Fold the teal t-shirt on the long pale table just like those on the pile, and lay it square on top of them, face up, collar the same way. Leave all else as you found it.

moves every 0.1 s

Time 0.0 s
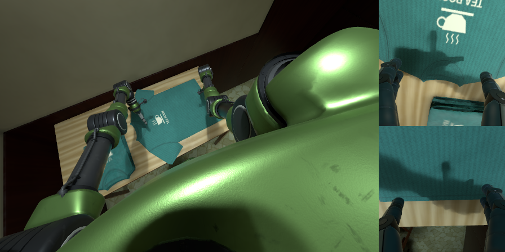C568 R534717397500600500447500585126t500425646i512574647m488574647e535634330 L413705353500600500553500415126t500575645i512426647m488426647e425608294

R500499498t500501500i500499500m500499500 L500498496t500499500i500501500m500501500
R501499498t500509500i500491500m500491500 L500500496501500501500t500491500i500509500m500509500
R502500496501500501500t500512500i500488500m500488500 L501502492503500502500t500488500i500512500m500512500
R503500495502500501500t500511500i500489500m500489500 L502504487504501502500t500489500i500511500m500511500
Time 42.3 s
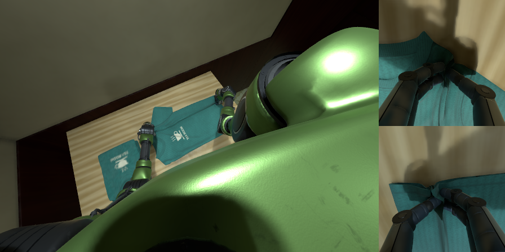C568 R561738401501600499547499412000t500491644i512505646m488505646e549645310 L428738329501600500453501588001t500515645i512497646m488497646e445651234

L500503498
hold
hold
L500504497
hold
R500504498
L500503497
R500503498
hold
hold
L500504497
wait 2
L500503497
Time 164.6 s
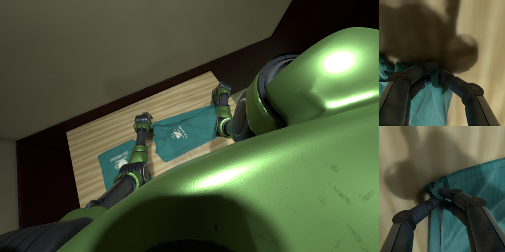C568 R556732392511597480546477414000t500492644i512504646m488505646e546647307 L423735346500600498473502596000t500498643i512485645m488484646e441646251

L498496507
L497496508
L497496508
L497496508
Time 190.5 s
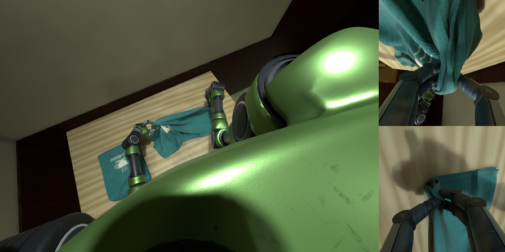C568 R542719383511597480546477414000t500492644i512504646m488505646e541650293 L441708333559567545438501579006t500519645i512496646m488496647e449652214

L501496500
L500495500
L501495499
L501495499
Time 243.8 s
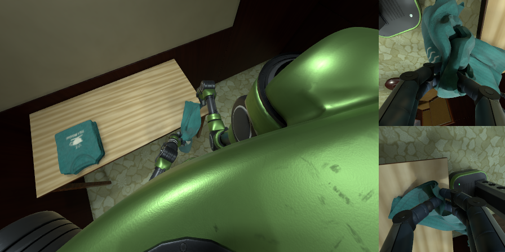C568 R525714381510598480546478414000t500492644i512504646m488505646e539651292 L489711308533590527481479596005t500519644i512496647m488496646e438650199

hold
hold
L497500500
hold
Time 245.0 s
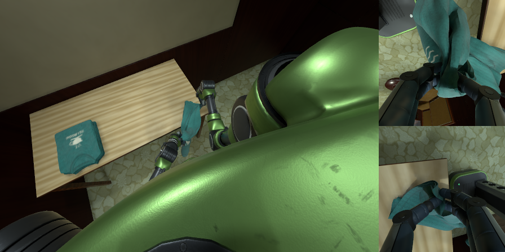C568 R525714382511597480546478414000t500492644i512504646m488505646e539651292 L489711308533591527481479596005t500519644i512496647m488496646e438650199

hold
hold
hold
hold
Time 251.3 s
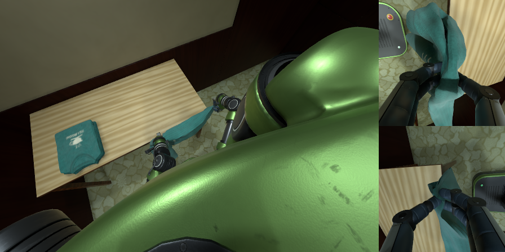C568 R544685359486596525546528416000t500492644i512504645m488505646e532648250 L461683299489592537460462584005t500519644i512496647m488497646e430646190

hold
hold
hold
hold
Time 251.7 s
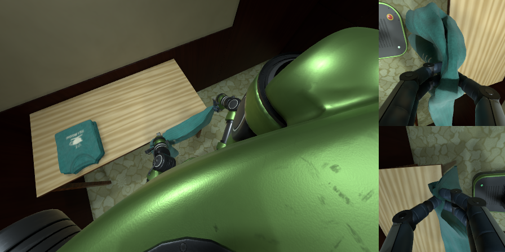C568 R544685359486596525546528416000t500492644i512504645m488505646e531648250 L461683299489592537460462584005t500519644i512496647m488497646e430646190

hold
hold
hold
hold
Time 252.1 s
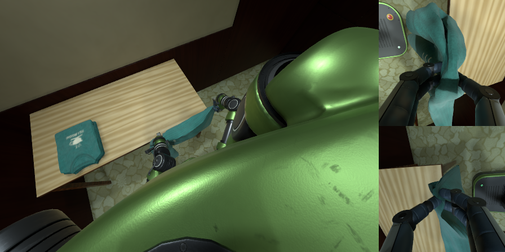C568 R544685359486596525546528416000t500492644i512504645m488505646e531648250 L461683299489592537460462584005t500519644i512496647m488497646e430646190

hold
hold
hold
hold
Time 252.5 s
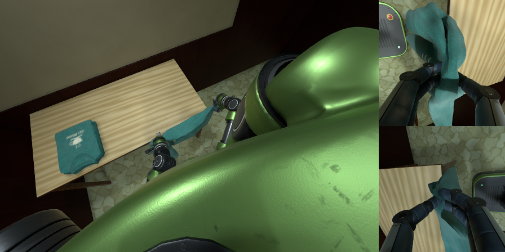C568 R544685359486596525546528416000t500492644i512504645m488505646e531648250 L461683299489592537460462584005t500519644i512496647m488497646e430646190

hold
hold
hold
hold
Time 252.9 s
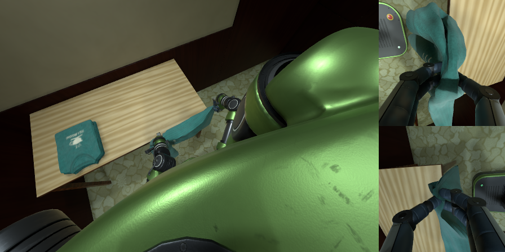C568 R544685359486596525546528416000t500492644i512504645m488505645e531648250 L461683299489592537460462584005t500519644i512496647m488497646e430646190

hold
hold
hold
hold
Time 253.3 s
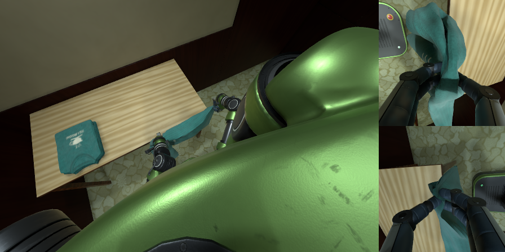C568 R544685359486596525546528416000t500492644i512504645m488505645e531648250 L461683299489592537460462584005t500519644i512496647m488497646e430646190

hold
hold
hold
hold
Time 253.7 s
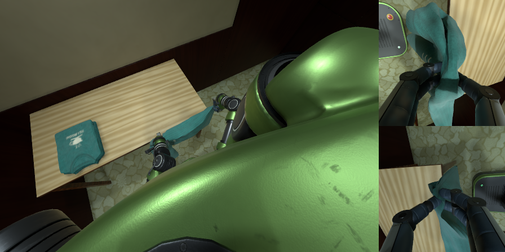C568 R544685359486596525546528416000t500492644i512504645m488505645e531648250 L461683299489592537460462584005t500519644i512496647m488497646e430646190

hold
hold
hold
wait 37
B500501500
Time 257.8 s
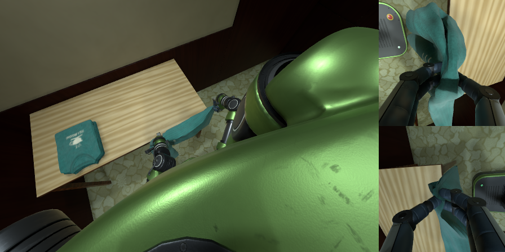C568 R544685359486596525546528416000t500492644i512504645m488505645e531648250 L461683299489592537460462584005t500519644i512496647m488497646e430646190

B502507500
B504519500
B507533500
B509545500
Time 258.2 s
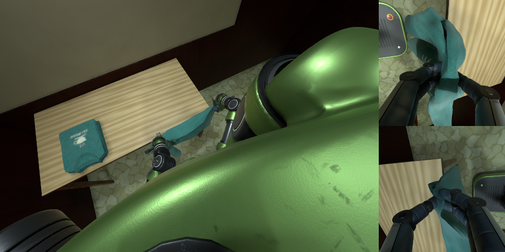C568 R542685359486596525545528416000t500492644i512504645m488505645e531647249 L459682298488592537460462584005t500519644i512496647m488497646e429646189

B511554500
R496498498 B512558500
B512558500
B511554500
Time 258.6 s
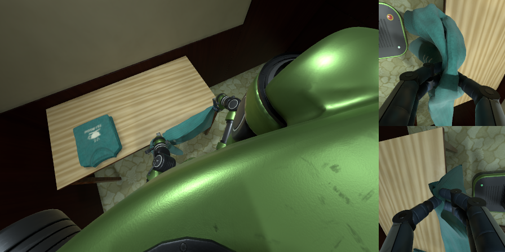C568 R545685360487596525546528416000t500492644i512504645m488505645e536648252 L461683299489592537460462583005t500519644i512496647m488497646e434646191

B509547500
B508537500
B505524500
B503511500
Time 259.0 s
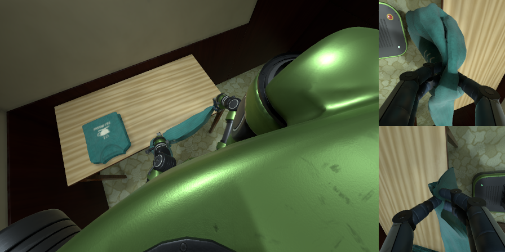C568 R545685360487596525546528416000t500492644i512504645m488505645e534648251 L462683299489592537460462584005t500519644i512497647m488497646e432646191

B505502500
B513499500
B524499500
B534500500
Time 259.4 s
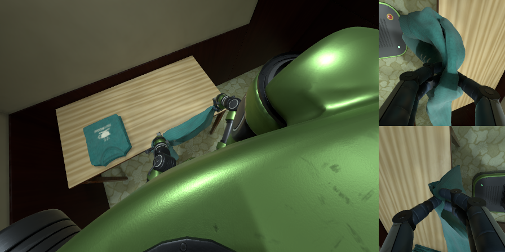C568 R543685360486596525545529416000t500492644i512504645m488505645e530648250 L460682299488592537461461583005t500519644i512496647m488497646e428646190

B543500501
B550501501
B556501500
B559500500
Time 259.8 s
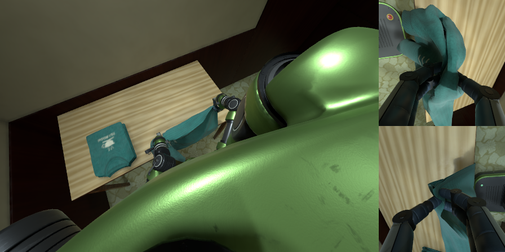C568 R544685360487596525546528416000t500492644i512504645m488505645e534648248 L461683299489592537460462583005t500519644i512496647m488497646e432646187

B560499501
B559500501
B558500500
B554500500
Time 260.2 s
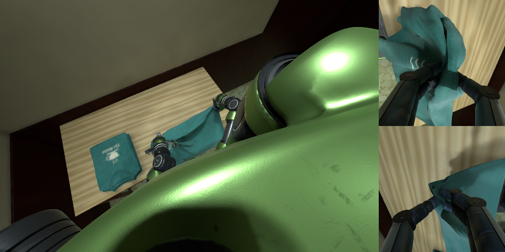C568 R544685359486596525546528416000t500492644i512504645m488505645e533648247 L461683298489592537460462584005t500519644i512496647m488497646e431646187

B548500500
B541500501
B533500501
B522500500
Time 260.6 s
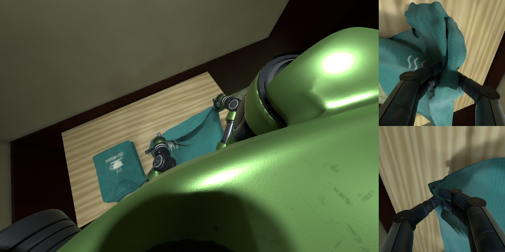C569 R545685359487596525546528416000t500492644i512504645m488505645e533647247 L461683298489592537460462584005t500519644i512496647m488497646e431646187

B511500500
hold
hold
hold
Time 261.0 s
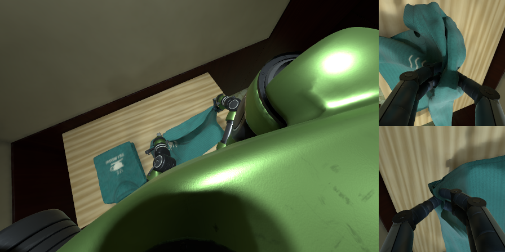C568 R544685359486596525546528416000t500492644i512504645m488505645e531648250 L461682298489592537460462584005t500519644i512496647m488497646e429646190

hold
hold
hold
hold
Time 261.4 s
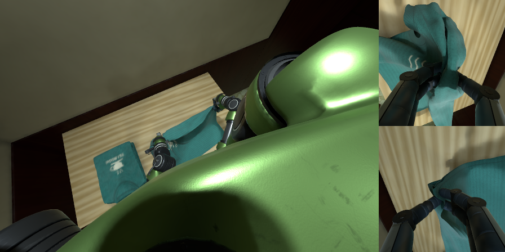C568 R544685359486596525546528416000t500492644i512504645m488505645e532648250 L461683298489592537460462584005t500519644i512496647m488497646e430646189

hold
hold
R493500510501500501500 L490500511501499501500
R486501523502500501500 L479500525501498502500
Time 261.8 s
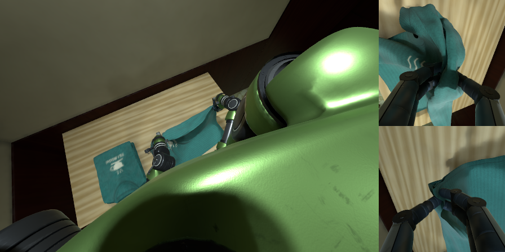C568 R543685362486596525546529416000t500492644i512504645m488505645e532648251 L459683301488592537460461583005t500519644i512496647m488497646e430646190

R481502532503500501500 L471501535501498503500
R480503534503500501500 L470502538502498503500
R480504533 L471503537502498503500
R481505532502501502500 L472504535
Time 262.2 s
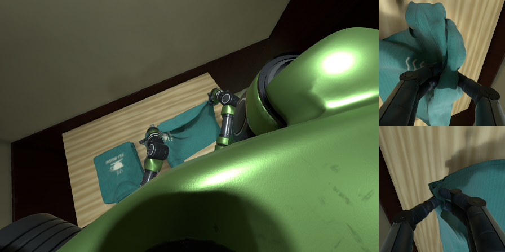C568 R536686373485595528545531417000t500492644i512504645m488505645e537650257 L449684313485591538459459582005t500519644i512497647m488497646e439648194

R482506530 L474504533501498502500
R483506529 L475504532501498502500
R484507527502500501500 L477505531501498502500
R485508526 L479506529501498502500
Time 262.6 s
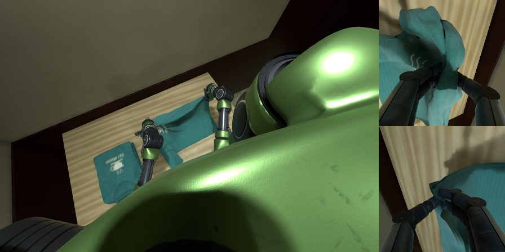C568 R530689383484594529544533417000t500492644i512504645m488505645e540651266 L440686325482591537459459581005t500519644i512497647m488497646e445651203

R486509524 L481507527
R487510522 L483507525
R489510520 L484507522500499501500
R490510518 L486508520
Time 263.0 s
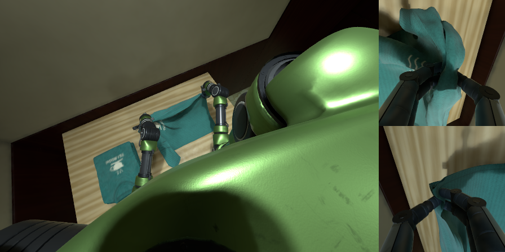C568 R525693391484594529544534417000t500492644i512504645m488505645e541652273 L434689334481591537458458581005t500519644i512496647m488497646e447652212

R492510516 L488509516500499501500
R494511514 L491509514
R496512512 L494509512
R499513512 L496511512
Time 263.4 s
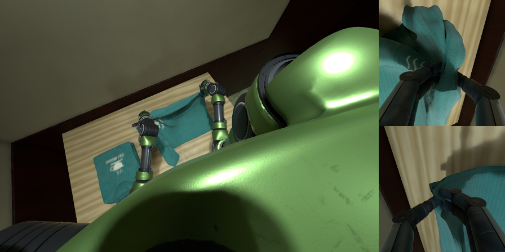C568 R523697396484594530544534417000t500492644i512504645m488505645e541652278 L431692339480591537458458581005t500519644i512496647m488497646e447652217

R502514513500500499500 L500513513499500499500
R505516515499500499500 L503516514498500499500
R509518517498500498500 L507518516497500498500
R512519519497501498500 L510520517496500498500
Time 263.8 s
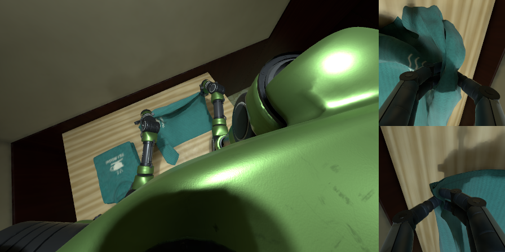C568 R525704402485595528545532416000t500492644i512504645m488505645e541652284 L432698344481592534457461582005t500519644i512496647m488497646e447652223

R515521520496501498500 L514522519495500497500
R518522520496500498500 L517524520494499497500
R521524521495500498500 L519526521494499496500
R523525522495500497500 L522527521493500496500
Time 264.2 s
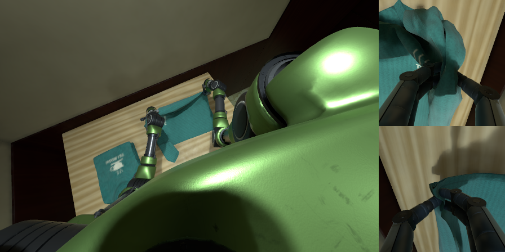C568 R532712409487597522545526414000t500492644i512504645m488505646e542650295 L438707352485595527455469584005t500519644i512496647m488497646e448651234

R525526523494500497500 L524529522493500496500
R527527523494500496500 L526530523492500495500
R529528523494500496500 L528532523492500495500
R530529523494500496500 L530532523491500495500
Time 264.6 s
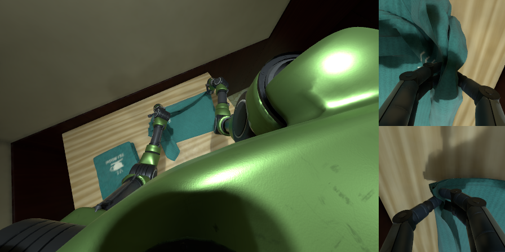C568 R541722418491598515546517413000t500492644i512504646m488505646e544646309 L447719360490598517454480587005t500519644i512496647m488497646e451646249

R530528522494500496500 L531533522491500495500
R530527520494500496500 L530531521492500495500
R523519514495500497500 L522522514494500496500
L512511506
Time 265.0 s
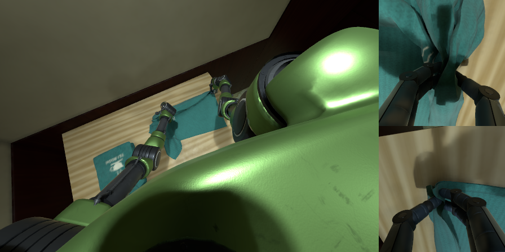C569 R550731424495600508547509412000t500492644i512504646m488505646e549636328 L457729366495600508454490588005t500519644i512496647m488497646e455637268

hold
hold
hold
hold
